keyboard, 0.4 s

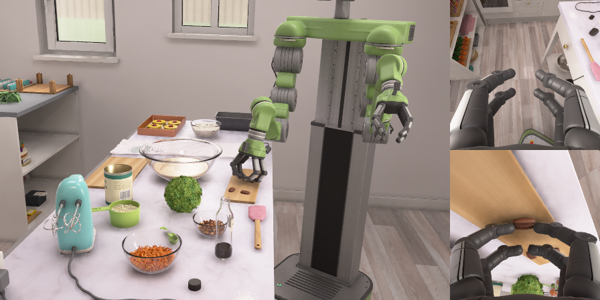R 87 590 1509, -22 95 -22, 72 0 -70, 25, tips 19 -22 131, 18 20 131, -18 12 128, -18 -12 127. L 507 364 1344, -14 71 -69, -98 0 20, 31, tips 18 24 147, 18 -23 147, -18 -24 147, -18 23 147. Base. Camera 1519, 1 30 95, 100 -3 0

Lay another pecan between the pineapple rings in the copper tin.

R> a18 r73 w27 k2 e1 j1 x15 L> x1
